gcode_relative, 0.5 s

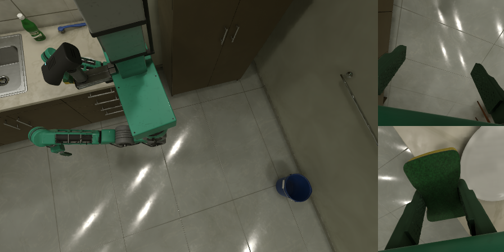R 389 -372 119, 1 0 -100, -37 -93 -1, 46. L 507 79 172, 0 0 -100, 0 100 0, 104. Base. Camera 14 506 1392, -18 -22 -96, -92 38 9

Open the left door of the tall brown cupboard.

T1 G91 G1 X-1.4 Y0.9 Z0.2 A-0.3 B0.2 C-0.3 S43.8
